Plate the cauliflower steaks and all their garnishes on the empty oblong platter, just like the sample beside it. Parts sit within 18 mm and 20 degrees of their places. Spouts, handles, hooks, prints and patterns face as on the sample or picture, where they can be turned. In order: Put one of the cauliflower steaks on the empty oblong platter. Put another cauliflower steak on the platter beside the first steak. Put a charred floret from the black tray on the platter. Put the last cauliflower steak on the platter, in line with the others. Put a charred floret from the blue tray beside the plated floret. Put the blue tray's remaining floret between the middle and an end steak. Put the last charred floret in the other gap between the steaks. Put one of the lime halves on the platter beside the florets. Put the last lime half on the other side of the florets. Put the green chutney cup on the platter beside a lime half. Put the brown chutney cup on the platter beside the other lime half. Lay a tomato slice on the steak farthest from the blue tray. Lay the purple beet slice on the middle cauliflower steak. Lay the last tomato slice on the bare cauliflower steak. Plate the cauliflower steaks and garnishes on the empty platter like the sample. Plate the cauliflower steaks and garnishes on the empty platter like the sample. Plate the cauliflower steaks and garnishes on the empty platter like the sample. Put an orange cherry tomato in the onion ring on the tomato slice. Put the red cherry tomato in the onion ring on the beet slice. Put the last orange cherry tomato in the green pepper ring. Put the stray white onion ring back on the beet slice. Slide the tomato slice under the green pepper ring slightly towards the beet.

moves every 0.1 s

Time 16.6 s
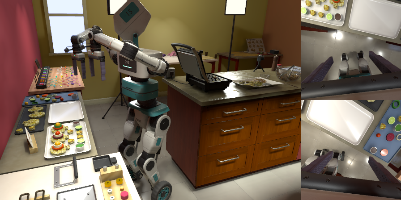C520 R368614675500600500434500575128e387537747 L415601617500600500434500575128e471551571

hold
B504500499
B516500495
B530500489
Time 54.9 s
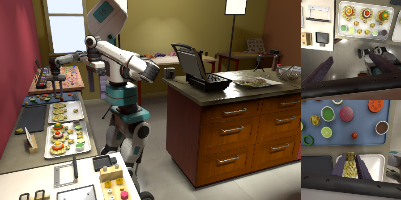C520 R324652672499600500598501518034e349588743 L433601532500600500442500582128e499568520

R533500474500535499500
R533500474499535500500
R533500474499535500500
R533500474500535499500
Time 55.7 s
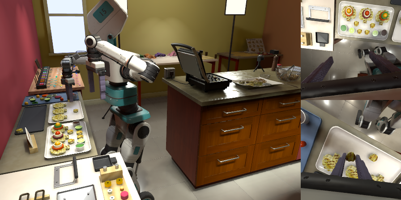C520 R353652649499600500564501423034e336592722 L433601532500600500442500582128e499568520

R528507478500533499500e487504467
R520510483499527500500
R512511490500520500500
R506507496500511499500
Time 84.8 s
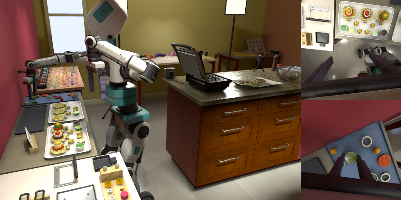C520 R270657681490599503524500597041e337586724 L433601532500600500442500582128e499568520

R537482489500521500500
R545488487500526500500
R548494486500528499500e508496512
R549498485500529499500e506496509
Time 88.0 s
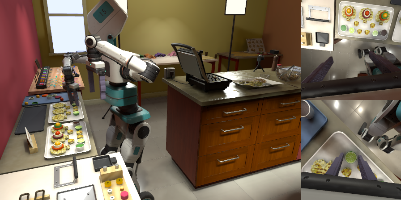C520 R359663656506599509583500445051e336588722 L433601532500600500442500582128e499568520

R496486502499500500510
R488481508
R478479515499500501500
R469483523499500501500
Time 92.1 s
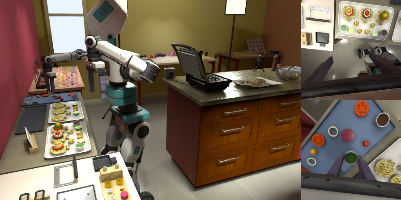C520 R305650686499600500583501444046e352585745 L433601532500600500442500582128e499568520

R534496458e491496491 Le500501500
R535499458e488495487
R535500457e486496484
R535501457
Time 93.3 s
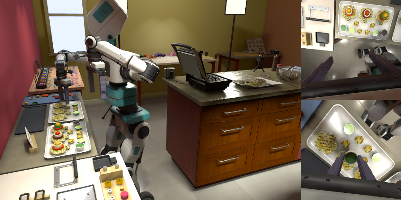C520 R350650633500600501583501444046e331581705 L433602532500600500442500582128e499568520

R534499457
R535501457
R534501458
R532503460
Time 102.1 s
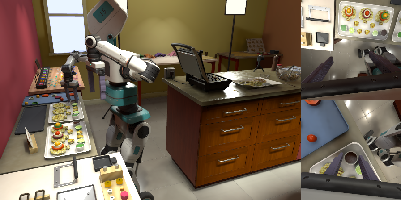C520 R352663669503599510595500468055e344586736 L433601532500600500442500582128e499568520

hold
R500498500
R500492501
R499486504
R495482515499500500500
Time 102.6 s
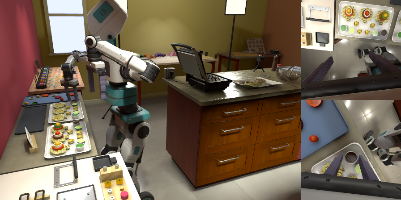C520 R351659670503599510595500468055e345585738 L433601532500600500442500582128e499568520

R489481527498500501512
R485486539498500501500
R483491546498500500500
R481496550499500500500
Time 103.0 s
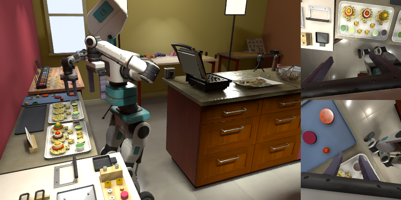C520 R345653685502600506595500468066e362586754 L433601532500600500442500582128e499568520

R481499550499500501500e549506527
R481500550498500501500e546509521
R481501549498500501500
R482503547499500501500
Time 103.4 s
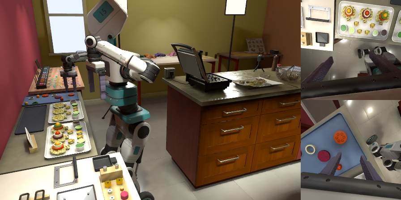C520 R336653707502600502595499468067e382588764 L433601532500600500442500582128e499568520

R483505543499500501500
R487508533499500501500
R492510522499500501500
R496507511
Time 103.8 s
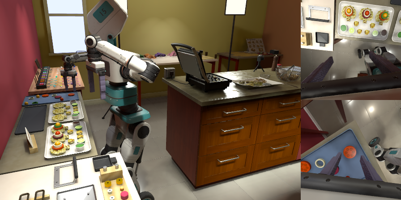C520 R330656722501600500595499468067e391588766 L433601532500600500442500582128e499568520

hold
hold
hold
hold
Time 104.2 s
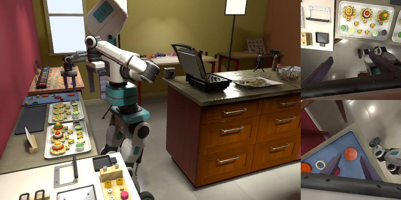C520 R330657723500600500595500468067e391588767 L433601532500600500442500582128e499568520

R500515499e500503500
R500528499e499503500
R500524500
R500513500
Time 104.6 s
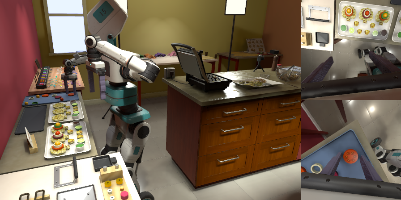C520 R330665723501600500595499468067e390589766 L433601532500600500442500582128e499568520

R500505500500500501500
hold
hold
R500500500500500500484
hold
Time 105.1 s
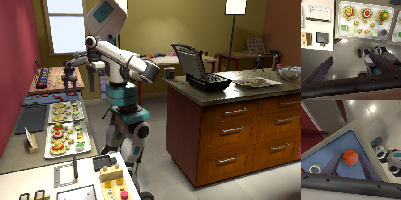C520 R330666723500600500595500468067e390589766 L433601532500600500442500582128e499568520

hold
hold
hold
hold
R500499500
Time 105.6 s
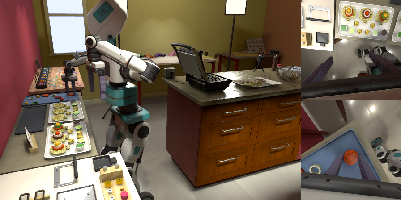C520 R330667723500600500595500468052e390589766 L433601532500600500442500582128e499568520

R500494500
R500488499
R501479495
R502472488
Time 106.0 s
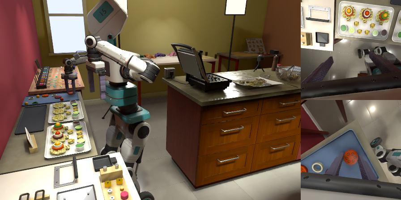C520 R330663722500600500595500468051e391588767 L433601532500600500442500582128e499568520

R504473472e484502496
R506478457e474502494
R506486450e465498490
R507493447
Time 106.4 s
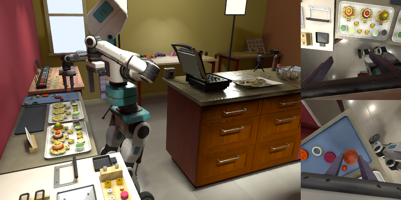C520 R333651705499600500595501468051e380588763 L433601532500600500442500582128e499568520

R508497446
R508499446
R508500446
R508501446
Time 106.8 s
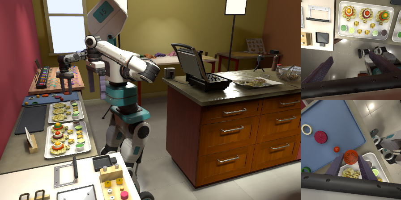C520 R337651681500600501595501468051e360585752 L433601532500600500442500582128e499568520

R507500446
R507500446e460492457
R508500446
R508499446
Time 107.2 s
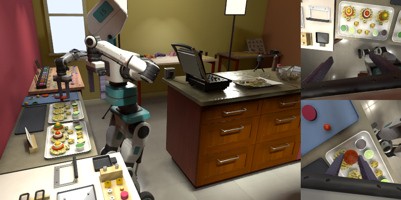C520 R340651658500600501595501468051e341582732 L433601532500600500442500582128e499568520

R508500446
R508500446
R508500446
R507500446e488495445
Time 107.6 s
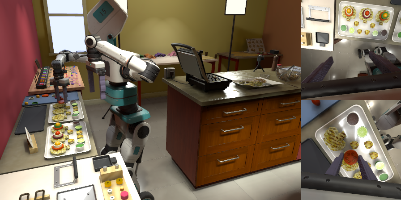C520 R344651637500600501595500468051e331581707 L433601532500600500442500582128e499568520

R507500446
R507501447
R508503449
R507505454
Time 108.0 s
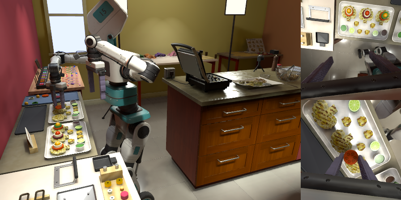C520 R348651613500600501595500468051e330581682 L433601532500600500442500582128e499568520

R505508466
R502511478
R500508489
hold
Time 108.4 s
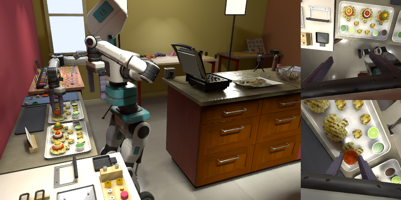C520 R350655600500600501595500468051e332583671 L433601532500600500443500582128e499568520

hold
hold
hold
R500508500
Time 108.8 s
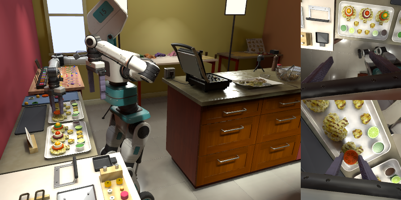C520 R350655599500600500595500468051e331583672 L433601532500600500442500582128e499568520

R500515500
R500514500
R500509499499500500512
R500505500
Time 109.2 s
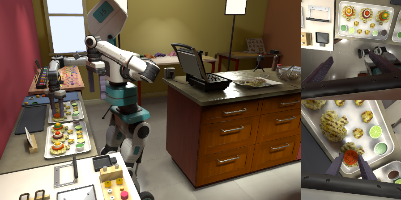C520 R350661599500600500595500468051e331586672 L433601532500600500442500582128e499568520

hold
hold
hold
hold
R500499500
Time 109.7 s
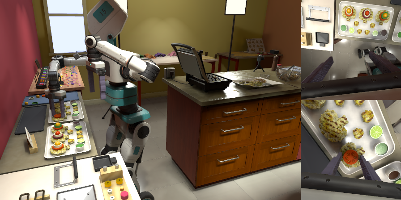C520 R350661599500600500595500468063e331586672 L433601532500600500442500582128e499568520

R499493501500499500500
R498486505500498500505
R494482516500497500500
R490482528500497500500
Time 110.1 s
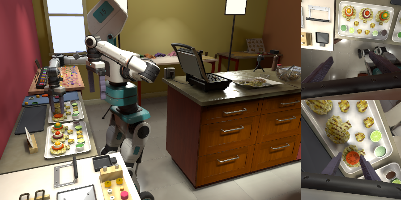C520 R348655604500600499596500471068e331583676 L433601531500600500442500582128e499568520

R486487539500496500500e496490540
R483492546501495500500
R482496549501495500500
R481498549501496500500
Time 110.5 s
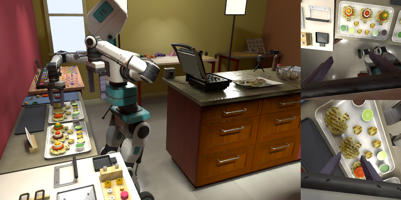C520 R340652624499600499598500478068e329581696 L433601532500600500442500582128e499568520

R481500549501496499500
R482500549500495499500
R482500549500495500500
R482500549501496500500
